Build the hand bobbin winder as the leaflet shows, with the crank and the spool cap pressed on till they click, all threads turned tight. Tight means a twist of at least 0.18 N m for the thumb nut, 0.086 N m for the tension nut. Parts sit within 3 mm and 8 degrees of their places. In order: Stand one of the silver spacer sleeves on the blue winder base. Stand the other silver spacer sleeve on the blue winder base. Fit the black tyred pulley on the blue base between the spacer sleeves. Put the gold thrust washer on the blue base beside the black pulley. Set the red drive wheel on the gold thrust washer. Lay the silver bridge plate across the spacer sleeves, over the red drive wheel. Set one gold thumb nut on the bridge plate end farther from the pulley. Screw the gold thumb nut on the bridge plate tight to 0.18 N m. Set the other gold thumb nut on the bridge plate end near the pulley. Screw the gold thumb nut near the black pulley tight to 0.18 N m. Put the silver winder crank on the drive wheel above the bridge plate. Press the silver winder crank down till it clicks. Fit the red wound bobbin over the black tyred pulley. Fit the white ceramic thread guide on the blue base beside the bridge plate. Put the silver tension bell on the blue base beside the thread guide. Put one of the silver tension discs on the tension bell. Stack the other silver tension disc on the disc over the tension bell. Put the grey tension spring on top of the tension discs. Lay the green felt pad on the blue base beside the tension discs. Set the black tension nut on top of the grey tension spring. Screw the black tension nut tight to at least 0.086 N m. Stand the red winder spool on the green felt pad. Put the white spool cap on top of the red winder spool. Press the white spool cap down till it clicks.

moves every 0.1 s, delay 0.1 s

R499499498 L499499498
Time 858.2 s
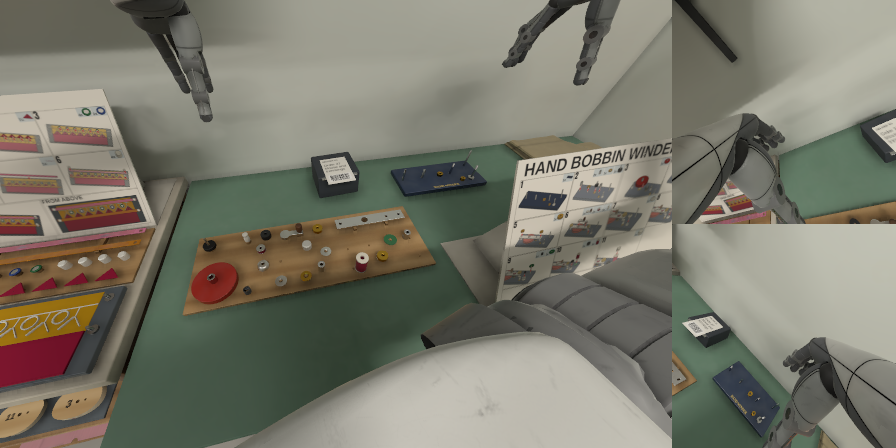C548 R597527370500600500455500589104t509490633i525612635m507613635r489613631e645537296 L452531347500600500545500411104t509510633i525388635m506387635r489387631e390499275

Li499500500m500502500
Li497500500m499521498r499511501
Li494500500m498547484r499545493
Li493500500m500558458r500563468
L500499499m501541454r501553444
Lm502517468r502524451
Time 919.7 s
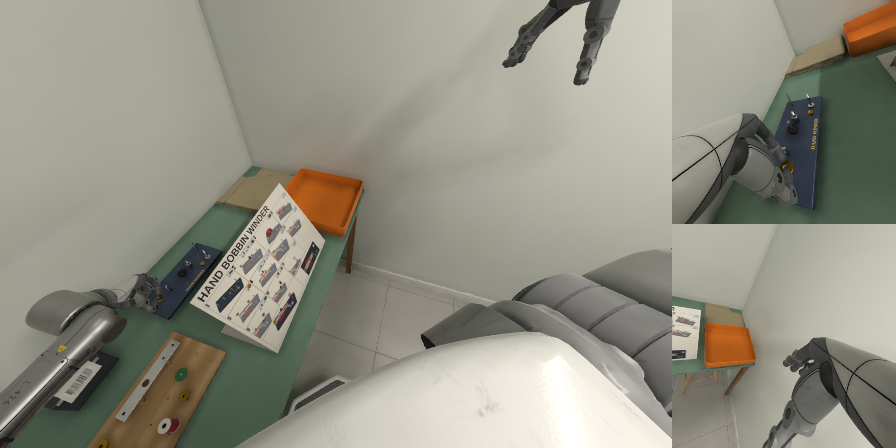C548 R598527371500600500455500589104t509490633i525612635m507613635r489613631e645537296 L369663320511599502530499405006t517464622i518432624m507452568r489454560e371605204

L492505527
L496508515501501500500t500494498r500499500
L498510505t500494498
L499509499t500493498
Lt500493498
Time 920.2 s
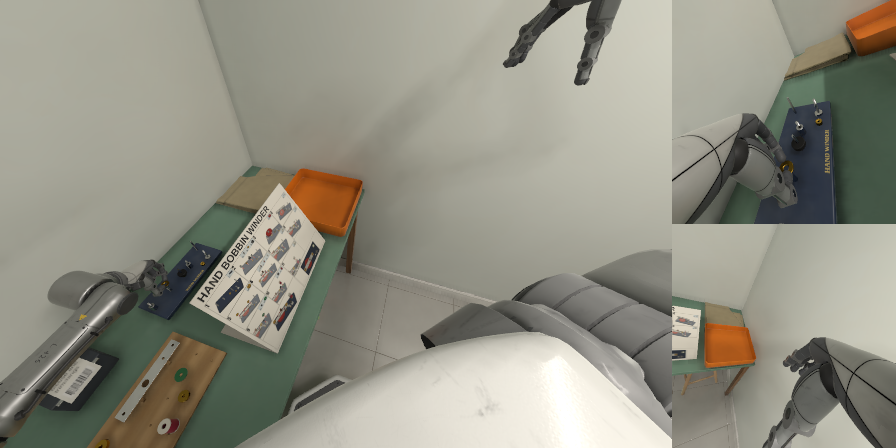C548 R598527371500600500455500589104t509490633i525612635m507613635r489613631e645537296 L366667331511599502528499404006t517464622i518432623m507452568r489453560e372606218

Lt500493498
Lt500494498
Lt500494498
Lt500494498
Lt500494498
L500498498t500494498
Lt500494498
Lt500494498
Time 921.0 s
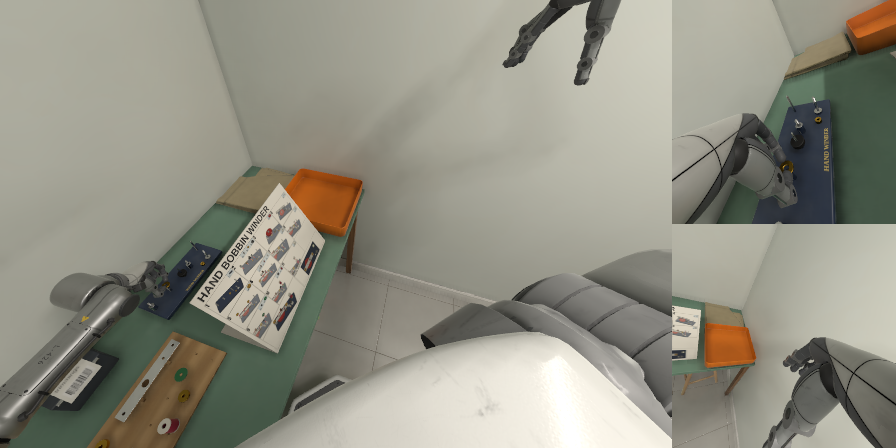C548 R598527371500600500455500589104t509490633i525612635m507613635r489613631e645537296 L365667331510599503528500404006t517464623i518432624m507452568r489453560e373606217

Lt500494498
Lt500494498
Lt500494498
L500501499t500494498
L500503499t500494498
L500505499t500494498
L499505499t500494498
L500508499t500493498
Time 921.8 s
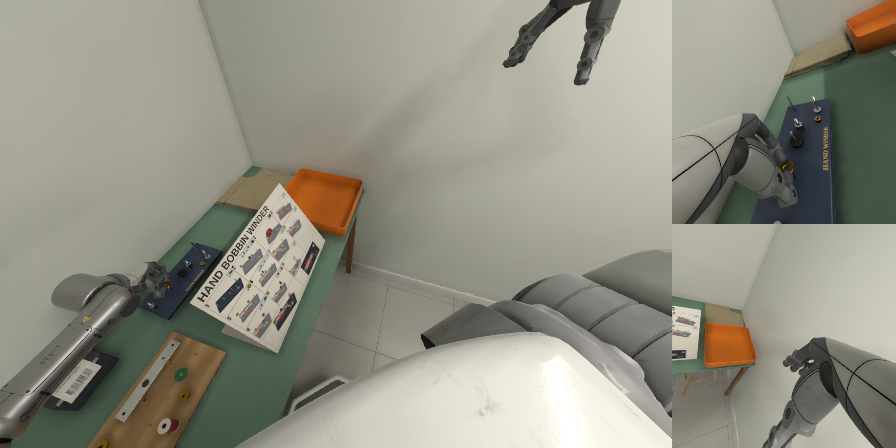C548 R598527371500600500455500589104t509490633i525612635m507613635r489613631e645537296 L365668331510599503528500404006t517464623i518432623m507452568r489453560e373607218

L500511499t500493498
L500511499t500493498
L500510499t500493497
L500508499t500493497
L500506499t500493497
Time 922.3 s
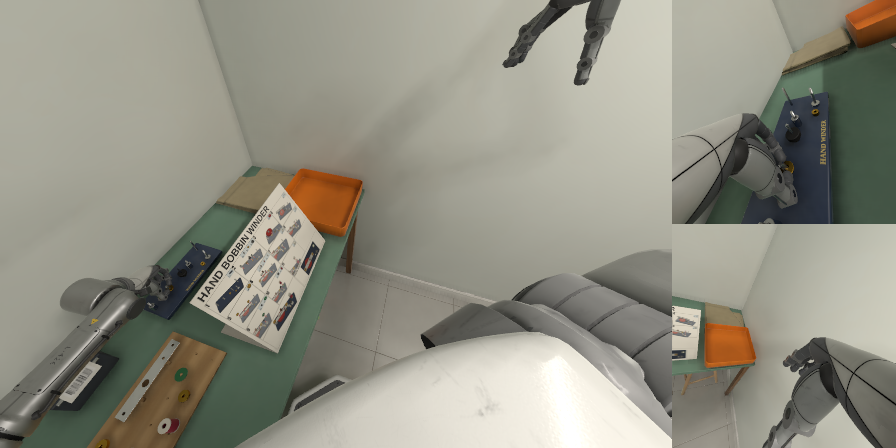C548 R598527371500600500455500589104t509490633i525612635m507613635r489613631e645537296 L365674331510599503528500404006t517464623i518432623m507452568r489453560e375609218

Lt500493498
Lt500493498
Lt500493498
Lt500493498
Lt500495498i501504498
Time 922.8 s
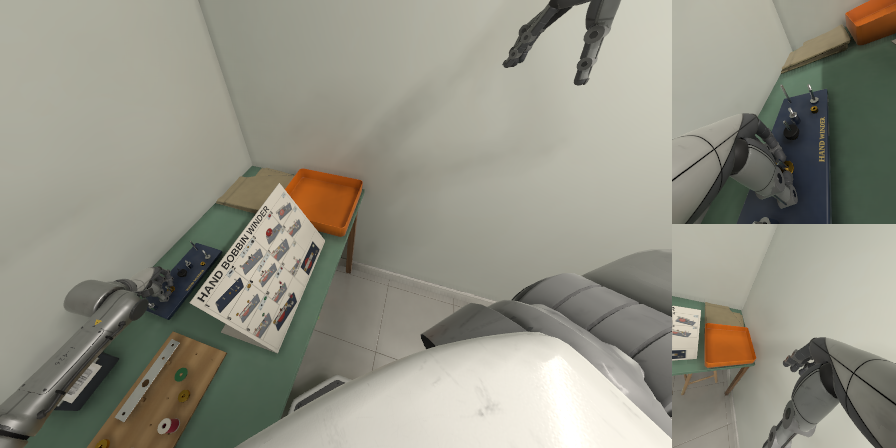C548 R598527371500600500455500589104t509490633i525612635m507613635r489613631e645537296 L365675331510599503528500404006t517465623i518432623m507452568r489453560e375610219

Lt500498499i500501499
Lt500501500i500499500
hold
Lt500502500i500499500
Lt499505500i499496500m500501504r500502503
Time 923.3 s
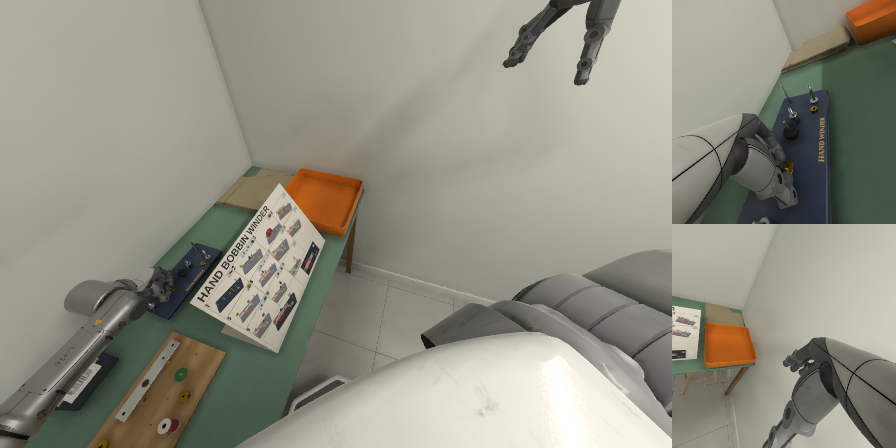C548 R598527371500600500455500589104t509490633i525612635m507613635r489613631e645537296 L365675331510599503528500404007t517465623i518432623m507452568r489453560e375610218

Lt499506499i499495500m500501506r500503507
L500494499t499505500m500500506r500503507
L500488499i500499500m500500507r500501506
L500480498m500500506r500500504
L500473498r500500503
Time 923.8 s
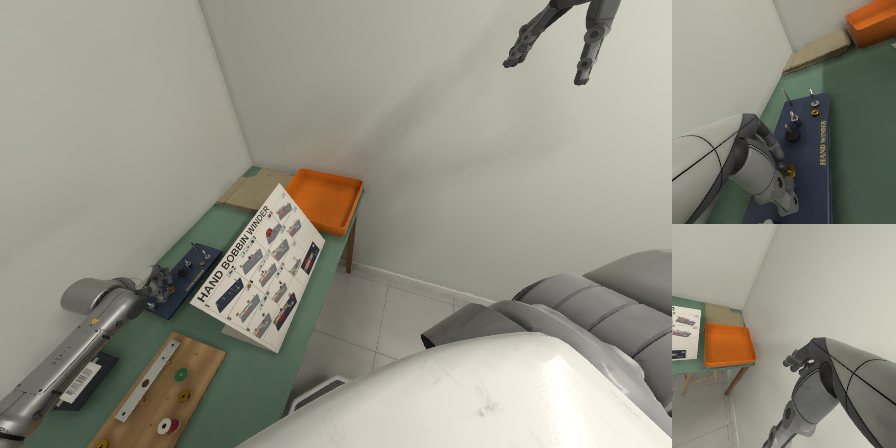C548 R598527371500600500455500589104t509490633i525612635m507613635r489613631e645537296 L366672331510599503528500404015t516472622i518427623m507453577r489457569e375609218

L499467499m500500502
L499467499
L499478499m500500501
hold
L500499499
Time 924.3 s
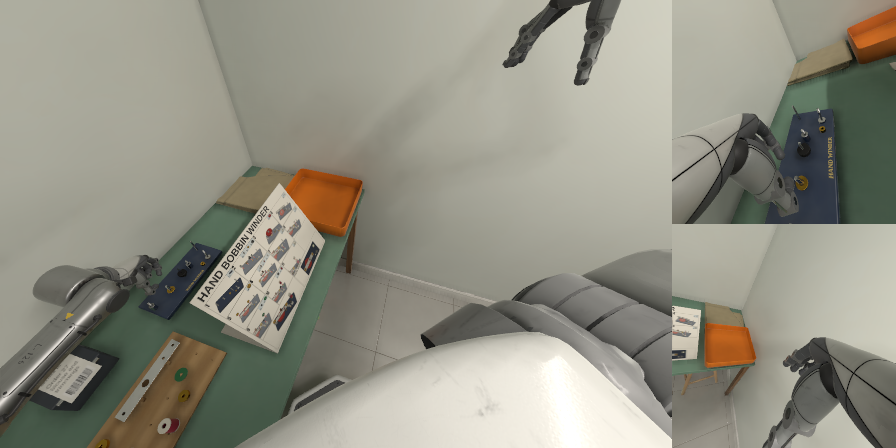C548 R598527371500600500455500589104t509490633i525612635m507613635r489613631e645537296 L365659331510599503528500404016t516472623i518427623m507453580r489457571e370603217

hold
Li500500501
Lt499502503i500495505m500500505
Lt497512510i499483511m499496522
Lt495527512i502470511m498474545
Lt494532507i505472506m499450546
Lt496525500i506481500m501441529
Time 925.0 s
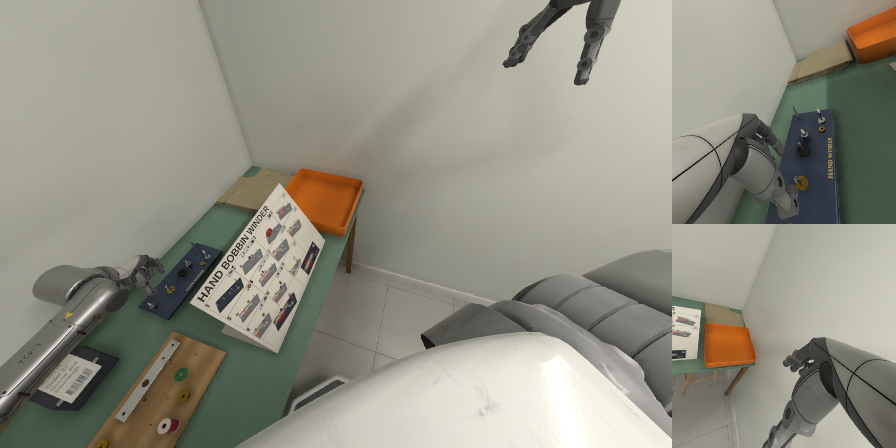C548 R598527371500600500455500589104t509490633i525612635m507613635r489613631e645537296 L365659331510599503528500404054t512491635i518401636m505440617r489457571e370603217

Li506491499m502464509
Lt499505499m501481501
hold
Lt500501500
L500499496500499500500e498497499
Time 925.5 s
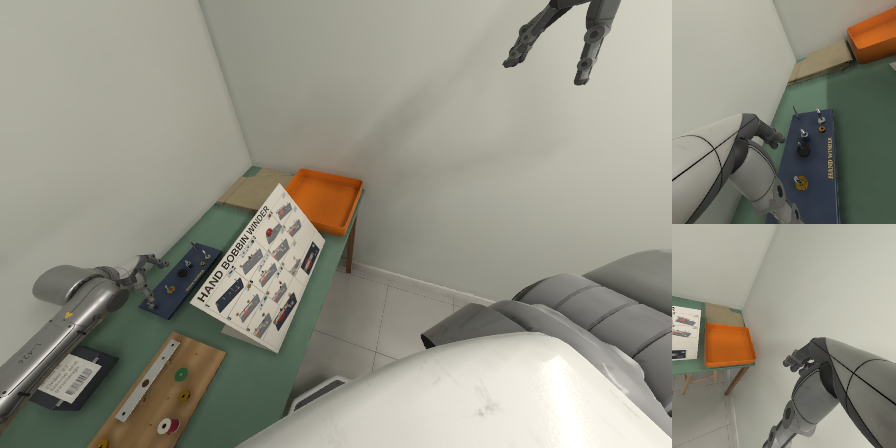C548 R598527371500600500455500589104t509490633i525612635m507613635r489613631e645537296 L365659331510599503528500404104t509510633i525390635m506388635r489457571e370603217

L501496487500497500500
L502493475500494500500
L502493461500490501500
L503493451500487501500
L504494446499485500500
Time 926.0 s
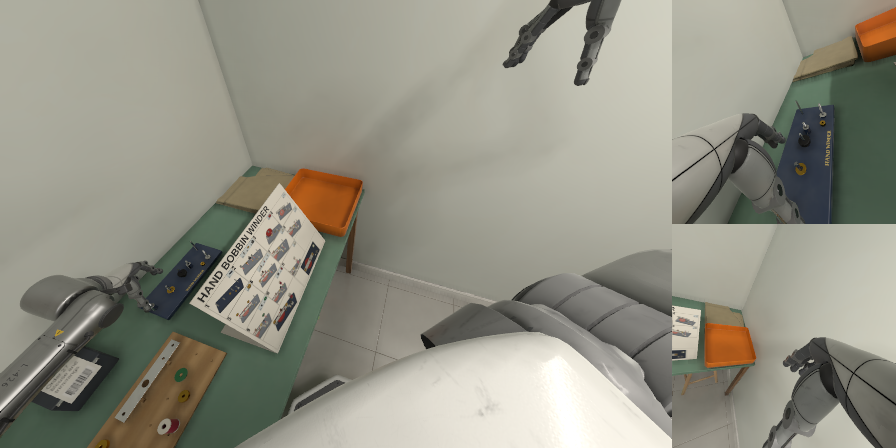C548 R598527371500600500455500589104t509490633i525612635m507613635r489613631e645537296 L366657321509600504537500407104t509510633i525390636m506388635r489457571e370603206

L504495446499484500500
L503495447499483501500
L504495447499482501500
L504496448498481500500
L504497449498481500500
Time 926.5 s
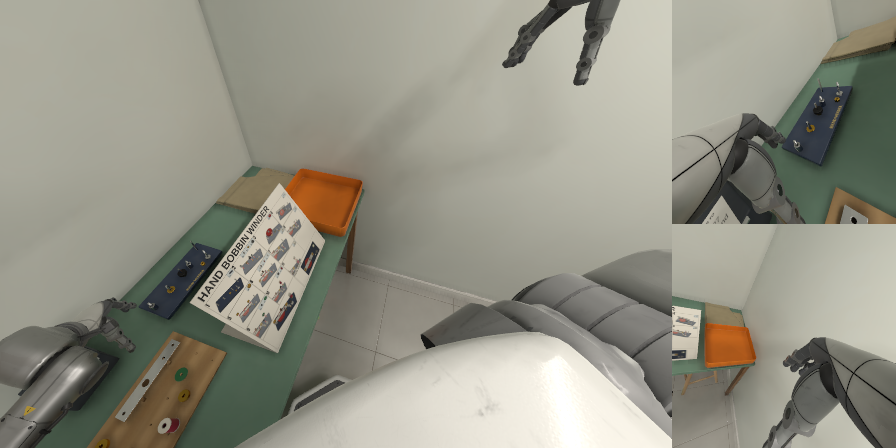C548 R598527371500600500455500589104t509490633i525612635m507613635r489613631e645537297 L368653294506600506563501422104t509510633i525390636m506388635r489457571e376605181

L504497451498482501500
L503497453498482501500e518500468
L503498453498481501500e518499470
L503498454498481501500
L503498454498481500500
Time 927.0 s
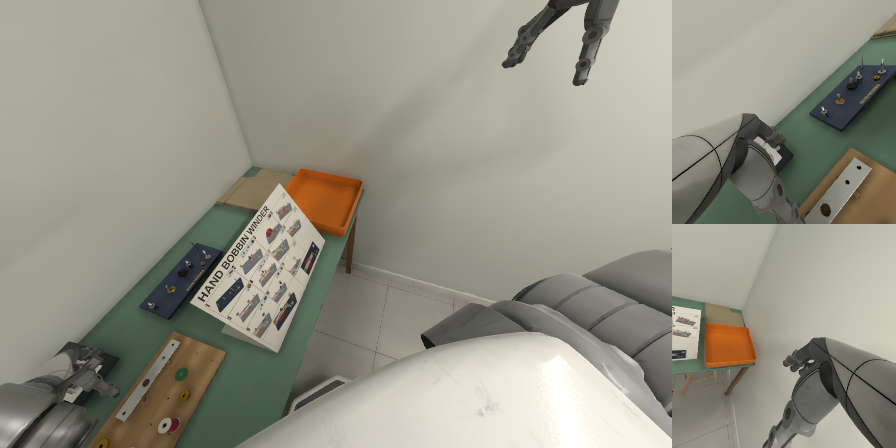C548 R597527371500600500455500589104t509490633i525612635m507613635r489613631e645537297 L371652266503600506587500451104t509510633i525390636m506388635r489457571e389606159

L503499454498481500500
L503502454498481501500e525500474
L504505455498482501500e526499475
L503507454498481500500e528500476
L503507454498481500500e530500476
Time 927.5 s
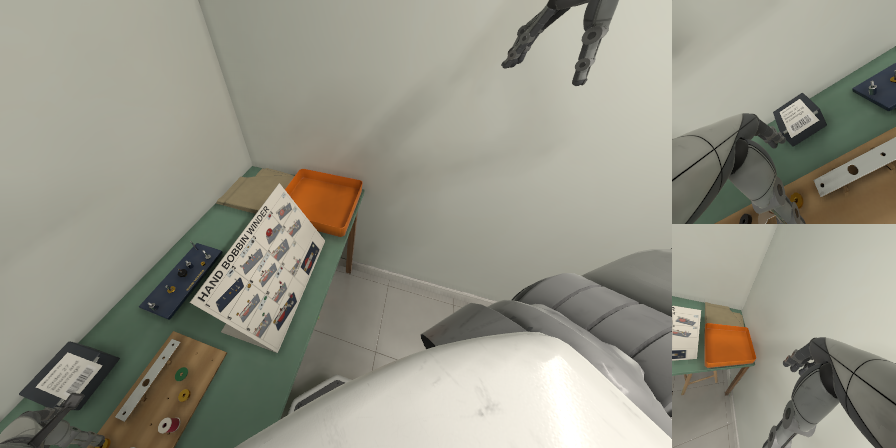C548 R597527371500600500455500589104t509490633i525612635m507613635r489613631e645537297 L372652244501600505598500480104t509510633i525390636m506388635r489457571e400606148

L503506453498481500500e531498477
L504507452498481500500e532496477
L504508451498481500500e533494477
L503507450498481500500e533492477
L503507448498481500500e535490478
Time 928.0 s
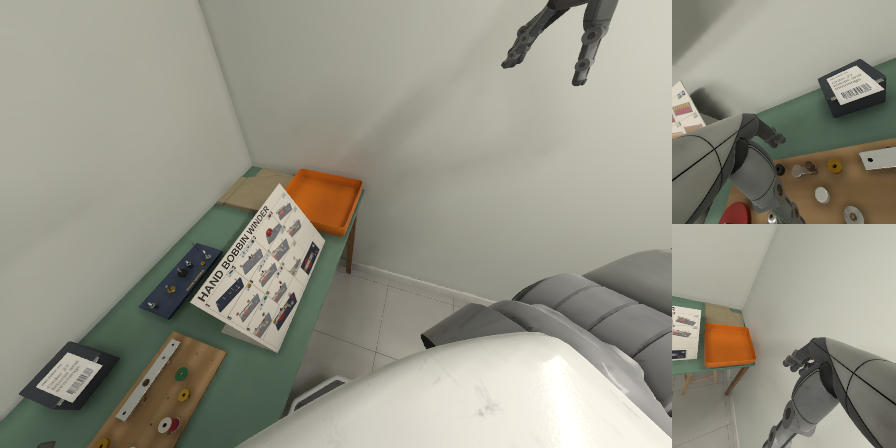C548 R597527371500600500455500589104t509490633i525612635m507613635r489613631e645537297 L374655220500600503599500515104t509510633i525390636m506388635r489457571e417603135

L503508447498482500500e536488479
L504508446498483500500e536486480
L504508447498484500500e535485482
L503507448499485500500e533483484
L503507453499487500500e529484487
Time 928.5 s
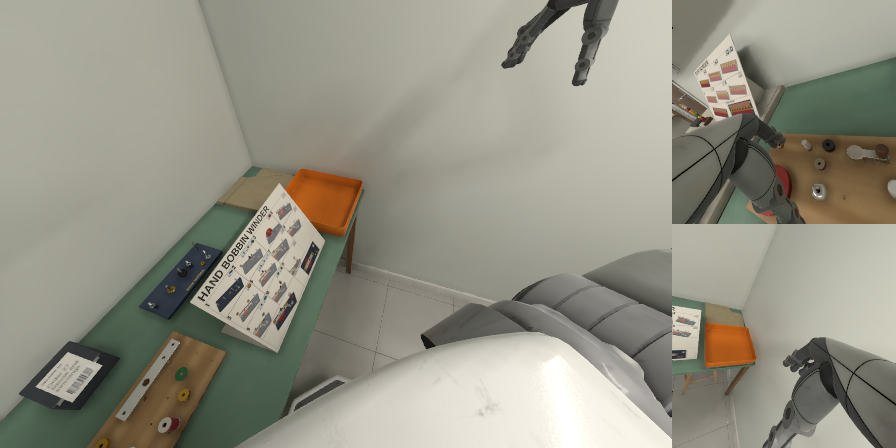C548 R597527371500600500455500589104t509490633i525612635m507613635r489613631e645537297 L376659192500600501589500546104t509510633i525390636m506388635r489457571e436596124

L502509464499490500500e521490492
L501511476499493500500
L500512488
L500510496
L499506500
